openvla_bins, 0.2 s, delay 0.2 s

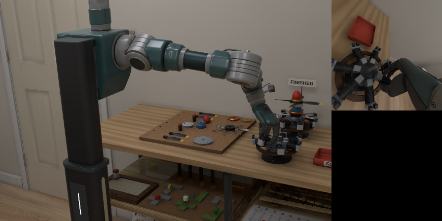R 381 111 1590, -7 94 33, 57 31 -76, 20, tips 15 28 124, 24 63 126, 6 63 125, -10 43 56, -22 42 51. Base. Camera 695, -5 -95 -30

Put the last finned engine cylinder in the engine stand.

130 131 128 130 133 125 13 128 128 128 128 128 128 128 128 128 128 128 128 128 128 128 128 128 128
